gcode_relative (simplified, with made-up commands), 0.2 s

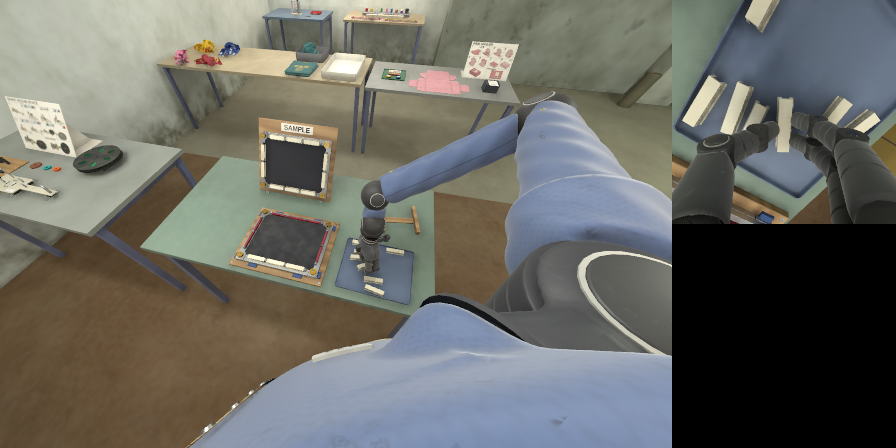R 472 -314 38, -3 0 -100, -100 7 3, 12, tips 0 -17 176, 15 17 177, -15 17 177. Base. Camera 125 -38 872, 56 -23 -80, -39 -92 0

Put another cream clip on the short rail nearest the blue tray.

G91 G1 X10.0 Y14.9 Z22.2 A0.2 B-0.1 C4.9 S0.0
